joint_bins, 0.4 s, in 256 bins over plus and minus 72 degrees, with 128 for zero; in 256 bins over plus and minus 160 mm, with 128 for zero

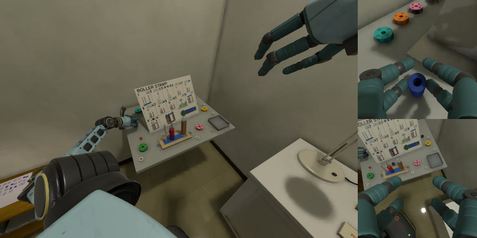R joints 131 19 -80 85 -69 76 -64, 447 76 532, 42 50 -76, 76 -65 0, 42, tips 19 -29 131, 19 29 131, -19 29 131, -19 -28 131. L joints -37 41 47 89 -103 35 -119, 381 678 65, 79 25 -56, 31 -95 0, 9, tips 19 14 130, 19 -11 129, -19 -19 131, -19 19 131. Torso joints 658. Base. Head 40 41. Camera 116 57 606, 57 49 -66, 65 -76 0

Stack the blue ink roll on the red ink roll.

128 128 128 128 128 128 128 95 128 128 128 128 128 128 128 128 128 128 128 128 126 129 131 131 127 130 132 48 128 128 128 128 128 128 128 128 128 128 128 128 128 128 128 128 128 128
